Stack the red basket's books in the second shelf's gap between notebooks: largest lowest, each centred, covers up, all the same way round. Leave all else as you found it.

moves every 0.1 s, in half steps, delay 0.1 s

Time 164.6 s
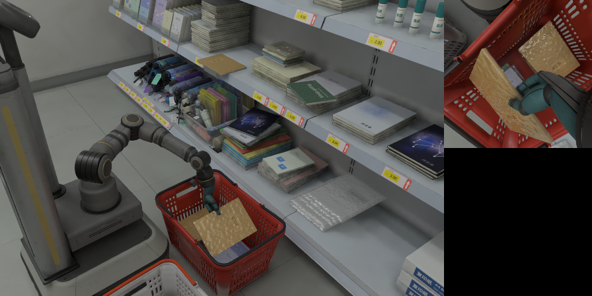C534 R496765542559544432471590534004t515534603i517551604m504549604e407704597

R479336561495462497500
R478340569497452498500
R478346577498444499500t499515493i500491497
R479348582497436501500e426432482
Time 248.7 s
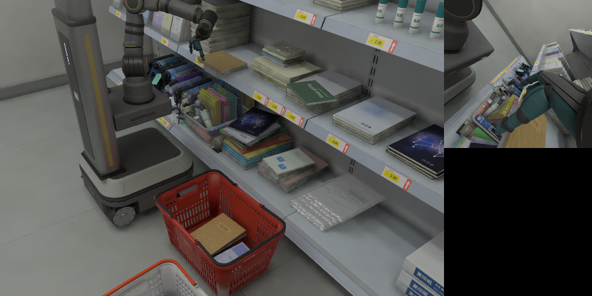C534 R470669691508599507441499581060t513490603i513589603m505537563e410611687

R496494500
hold
hold
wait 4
B499500500
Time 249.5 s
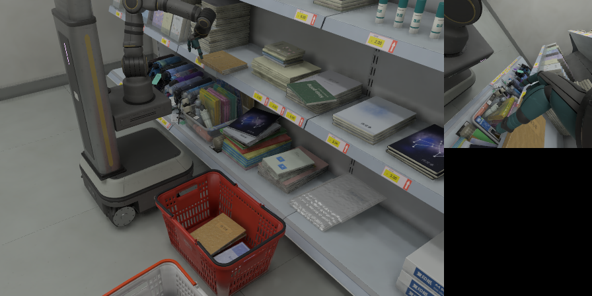C534 R470668691507599507441499580060t513490603i513589603m505537563e410611687

B494498500
B486495501
R499498497 B476492502
B466489502
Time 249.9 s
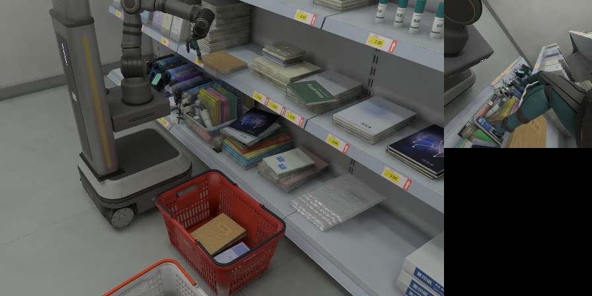C534 R466668686507599507440499580060t513490603i513589603m505537563e406611683

B458486502
B451484503
B445482503
B439480503
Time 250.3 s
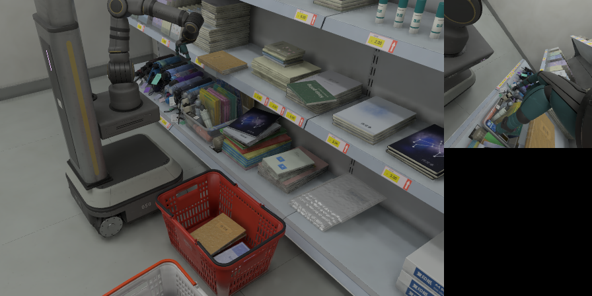C534 R454668670507599507440499580060t513490603i513589603m505537563e394611666

B435479504
B434478504
B433478504
B434478504
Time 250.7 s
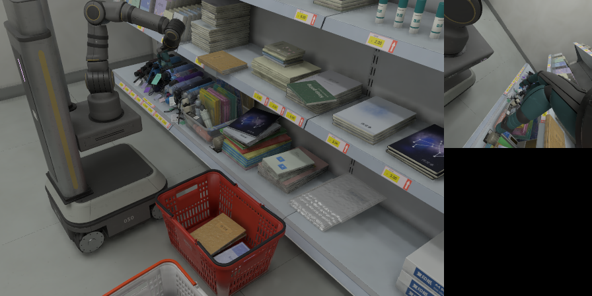C534 R434668644507599507439499579060t513490603i513589603m505537563e377611642

B436479504
B441481503
B446483503
B453485503
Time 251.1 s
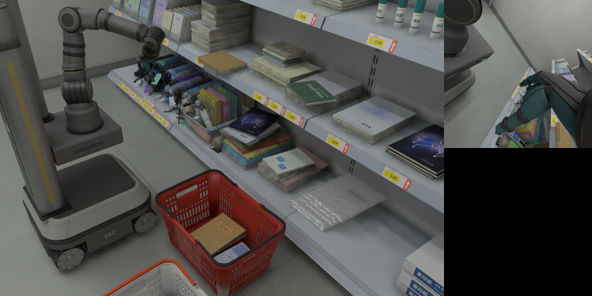C534 R421668625507599508438499579060t513490603i513589603m505537563e361611620

B460487502
B468489502
B477492501
B488496501
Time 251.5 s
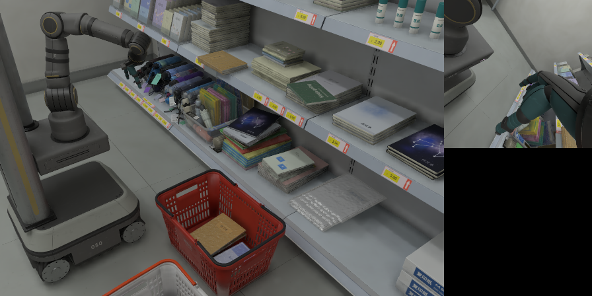C534 R413668613507599508438498578060t513490603i513589603m505537563e353611608

hold
hold
hold
hold
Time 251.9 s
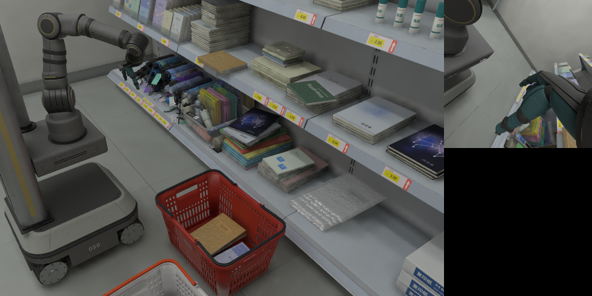C534 R412668613507599508438499578060t513490603i513589603m505537563e352611607

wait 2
B500497500
B500488500
B499475500
B498462500
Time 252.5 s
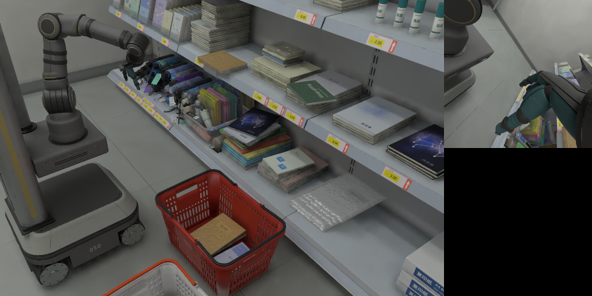C534 R415668609507599507438499578060t513490603i513589603m505537563e355611603

B498451500
B498443500
B498438500
B498435500
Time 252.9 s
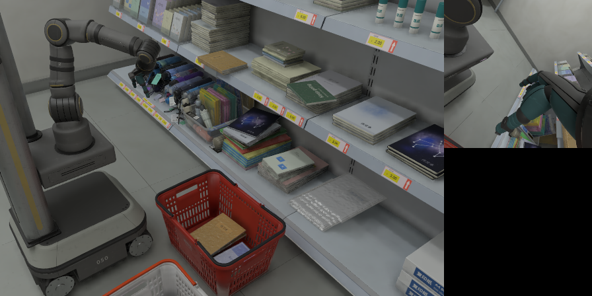C534 R431668588507599507438499578060t513490603i513589603m505537563e369611585

B498433500
B497435500
B497440500
B498447500
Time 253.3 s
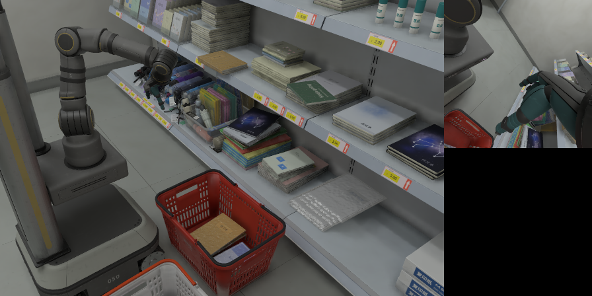C534 R445668568507599508438498578060t513490603i513589603m505537563e385611563

B499456500
B499468501
B499480501
hold
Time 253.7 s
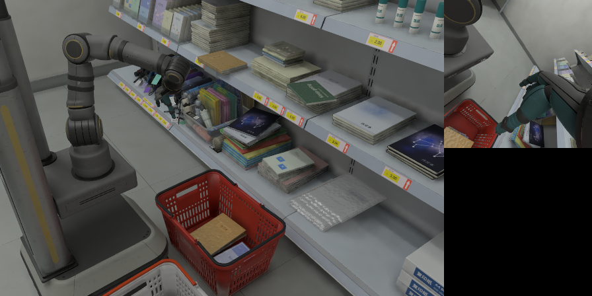C534 R453668557507599508438498578060t513490603i513589603m505537563e393611551

hold
hold
hold
hold
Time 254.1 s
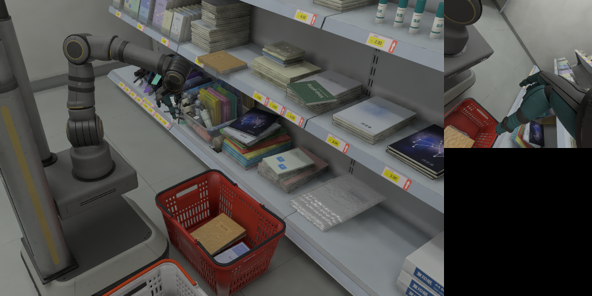C534 R453668557507599508438499578060t513490603i513589603m505537563e393611551

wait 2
R500504500
R500516500e500516500
R500532500e500532500
R502548501e500548500
R503560499e501554498
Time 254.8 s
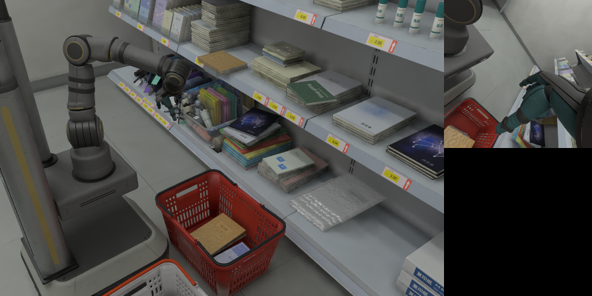C534 R453671557507599508438499578060t513490603i513589603m505537563e393614551

R503564499e501556498
R501566498e501556498
R500558500e500556500
R500556500e500556500
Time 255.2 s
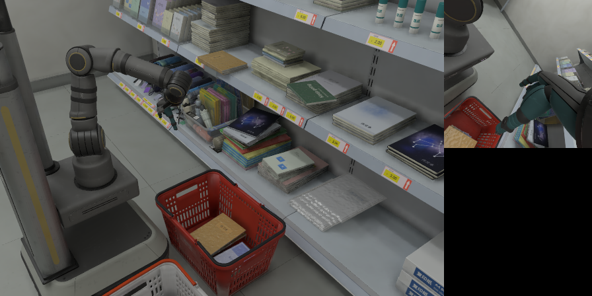C534 R453682556507599508438499578060t513490603i513589603m505537563e394623551

R502554501e500556500
R502556501e500556500
R502554501e500556500
R500556500e500556500
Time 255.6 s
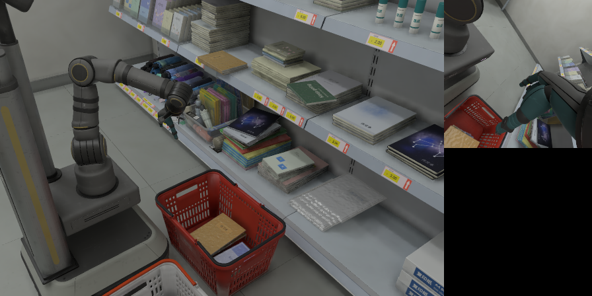C534 R453690557507599508438499578060t513490603i513589603m505537563e394632550

R500556500e500556500
R500556500e500556500
R500554500e500556500
R500548500e499556502
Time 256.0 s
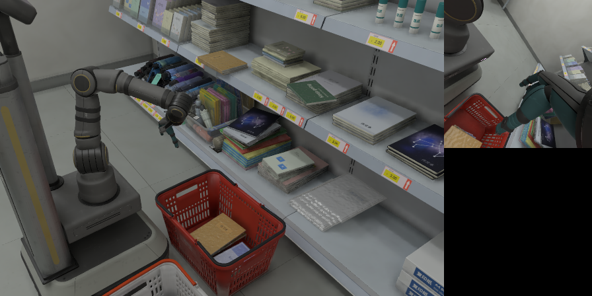C534 R453699557507599508438499578060t513490603i513589603m505537563e394641550

R500538500e499554502
R503524499e499538502
R503512499
hold
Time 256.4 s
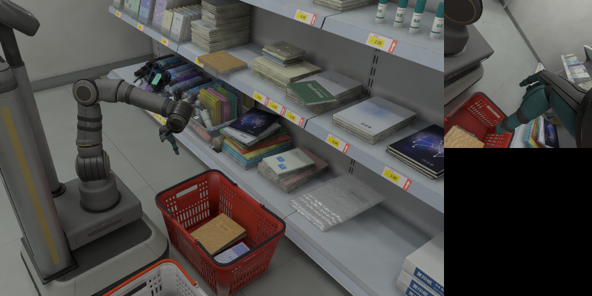C534 R453705557507599508437499578060t513490603i513589603m505537563e393648551

R500502500
hold
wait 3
R514524490498514499500
R529550481495528497500
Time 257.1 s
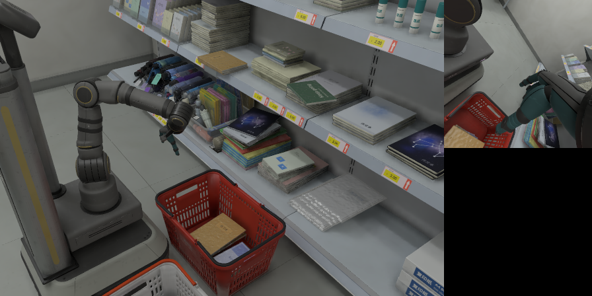C534 R453705557507599507438499578060t513490603i513589603m505537563e394648551

R546580470492546495500
R556598465490556493500e524494459
R567612460488564492500e535498468
R573620457487570491500e549508501
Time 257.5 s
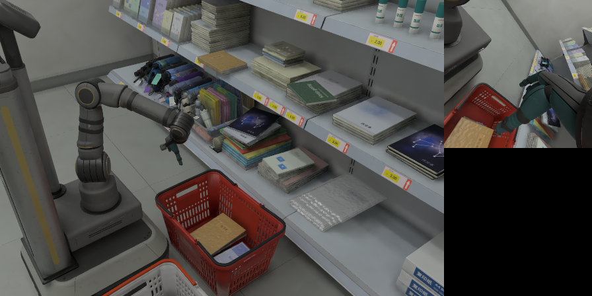C534 R460717552510599501458503591060t513490603i513589603m505537563e398647546

R578626453485574490500
R580634449485578490500
R581638448485580490500
R580640447485580490500
